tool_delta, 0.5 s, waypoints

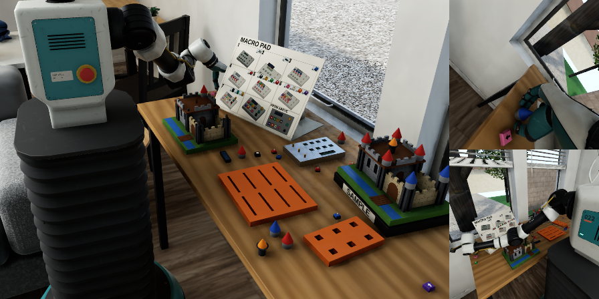R 0 711 1760, 10 98 -15, 84 0 54, 35, tips 15 22 124, 24 72 126, 6 72 125, -10 40 66, -22 39 59. Base. Camera 728, 0 50 87, 100 0 0

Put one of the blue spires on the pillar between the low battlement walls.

R500502501500500500485t500507500i500489500m500491500r500500500l500500500 B500500500
